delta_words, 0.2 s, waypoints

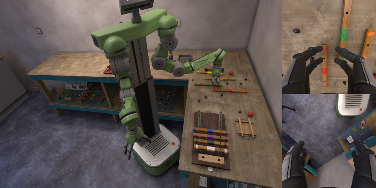R -145 810 541, 0 100 0, 80 0 60, 126, tips 18 -74 147, 18 74 147, -18 74 147, -18 -74 147. L 476 886 1130, 0 100 -1, 30 1 95, 32, tips 18 24 147, 18 -25 147, -18 -24 147, -18 24 146. Base. Camera 955, -10 62 78, 99 15 0

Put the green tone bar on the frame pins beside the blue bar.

R right 0 tipaway 0 L left 17 down 5 away 42 tipaway 1 close 1t500500500i500500500m500499500r500500500 B500500500
